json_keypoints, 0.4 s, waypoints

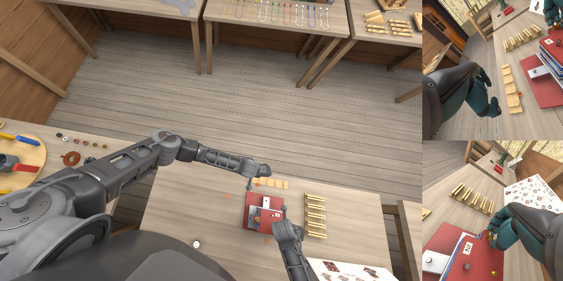R 238 -379 148, 0 1 -100, 11 -99 -1, 18, tips 5 30 123, 25 63 125, 6 63 125, -10 40 66. L 410 -165 157, 0 0 -100, -51 86 0, 18, tips 17 -24 107, 17 -70 108, 6 -43 74, -10 -40 66. Base. Camera 208 24 996, 30 15 -94, 44 -90 0
{"right": {"points": [238.1, -380.9, 268.4, 236.2, -360.6, 148.6, 240.6, -398.4, 148.2], "thumb": [5.1, 29.7, 123.1], "index": [24.8, 62.8, 125.1], "middle": [6.3, 62.8, 125.1], "ring": [-10.0, 40.2, 66.1]}, "left": {"points": [409.9, -165.0, 276.7, 399.9, -148.4, 156.7, 419.4, -181.0, 156.6], "thumb": [17.4, -23.8, 106.6], "index": [17.2, -70.1, 107.9], "middle": [6.0, -43.4, 74.1], "ring": [-9.7, -40.3, 65.7]}, "base": [0.0, 0.0, 0.000]}

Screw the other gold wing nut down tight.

{"right": {"points": [242.0, -383.0, 270.1, 245.3, -365.8, 150.2, 241.5, -398.9, 150.0], "thumb": [21.8, 33.1, 124.1], "index": [23.0, 63.1, 125.0], "middle": [6.8, 62.6, 125.3], "ring": [-10.0, 40.2, 66.4]}, "left": {"points": [411.0, -165.2, 277.4, 401.1, -148.8, 157.4, 420.6, -181.3, 157.3], "thumb": [18.0, -24.0, 107.4], "index": [17.2, -70.1, 107.8], "middle": [6.1, -43.4, 73.6], "ring": [-9.8, -40.1, 65.6]}}
